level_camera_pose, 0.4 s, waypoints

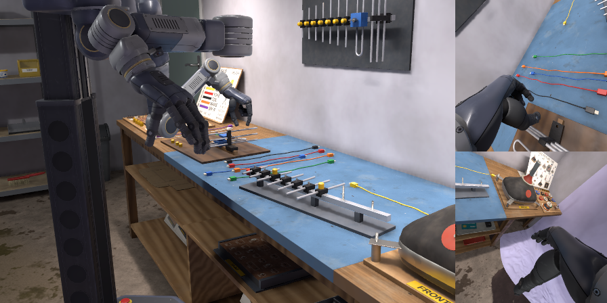R -102 188 822, 0 100 0, 91 0 -42, 96, tips 15 -12 123, 21 106 124, 4 106 125, -13 107 122, -28 104 102. L 43 318 1700, 5 100 -2, -97 5 26, 14, tips 15 -27 125, 15 -68 126, 6 -43 74, -10 -40 66, -22 -39 60. Base. Camera 452, -1 24 97, 100 4 0
R475547456500600500591500458096t500500500i500500500m500500500r500500500l500500500 L511580675505600498403505526014t500500500i500500500m500500500r500500500l500500500 B500500500

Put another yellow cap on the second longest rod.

L504584716505600499404505528014t500501500m500500499
